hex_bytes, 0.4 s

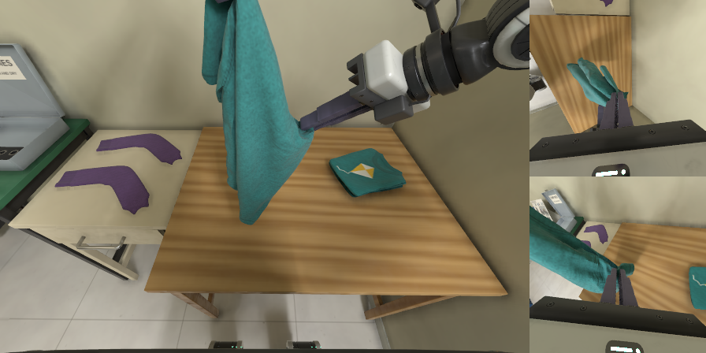R 87 217 326, -58 69 43, 81 48 34, 7. L -47 22 307, 24 83 50, -5 -50 86, 3. Base. Head 0 49. Camera 542, 0 75 66, 100 0 0

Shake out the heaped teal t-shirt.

63881C8DB83C87094DF0073C8967DB7E37419EDF5A800800800800800
